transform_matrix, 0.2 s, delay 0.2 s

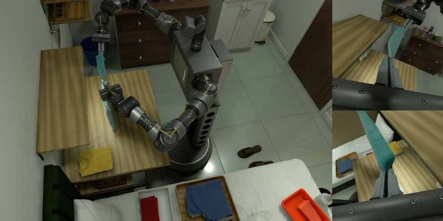R 573 -219 1273, 26 74 -62, 95 -32 0, 4. L 588 65 1310, 18 -91 -37, -98 -19 0, 3. Base. Camera 599 1028 2429, -20 -53 -82, -95 29 5
right matrix: 0.200 0.946 0.255 0.573 0.585 -0.324 0.743 -0.219 0.786 0.001 -0.618 1.273; gripper: 0.004
left matrix: 0.072 -0.981 0.180 0.588 -0.364 -0.193 -0.911 0.065 0.929 0.000 -0.371 1.310; gripper: 0.003
base: 0.000 0.000 0.000

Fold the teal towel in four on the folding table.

right matrix: 0.198 0.947 0.254 0.572 0.585 -0.321 0.744 -0.218 0.786 0.001 -0.618 1.272; gripper: 0.002
left matrix: 0.072 -0.981 0.181 0.587 -0.362 -0.194 -0.912 0.066 0.929 0.000 -0.369 1.310; gripper: 0.001
